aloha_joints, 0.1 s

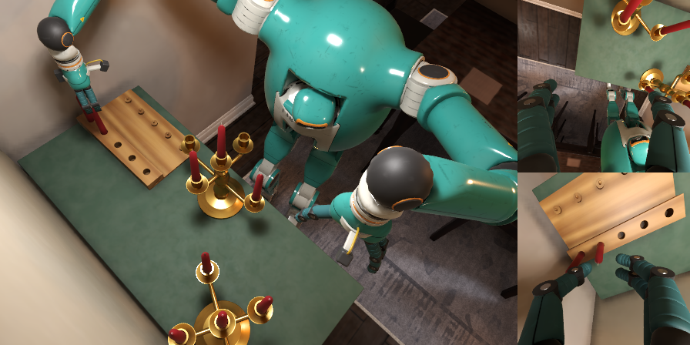R joints 111 103 -114 92 -72 71 127, 410 -542 198, -1 0 -100, 54 84 0, 34, tips 0 -26 145, 12 25 146, -12 25 146. L joints 114 63 -61 84 -73 114 -37, 489 208 442, 0 0 -100, 0 -100 0, 126, tips 0 75 145, 12 -74 147, -12 -74 147. Torso joints 459. Base. Camera 746 138 1014, -44 -17 -88, -52 85 10
[1.988, 1.095, -1.062, 1.465, -1.275, 1.990, -0.654, 1.00, 0.000, 0.075, 0.145, 0.012, -0.074, 0.147, -0.012, -0.074, 0.147, 1.943, 1.794, -1.997, 1.598, -1.261, 1.246, 2.221, 0.27, 0.000, -0.026, 0.145, 0.012, 0.025, 0.146, -0.012, 0.025, 0.146, 0.459, 0.000, 0.000, 0.000]

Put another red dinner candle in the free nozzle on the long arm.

[1.988, 1.094, -1.062, 1.465, -1.275, 1.990, -0.654, 1.00, 0.000, 0.075, 0.145, 0.012, -0.074, 0.147, -0.012, -0.074, 0.147, 1.920, 1.788, -2.002, 1.568, -1.249, 1.226, 2.302, 0.27, 0.000, -0.026, 0.145, 0.012, 0.025, 0.146, -0.012, 0.025, 0.146, 0.458, 0.000, 0.000, 0.000]
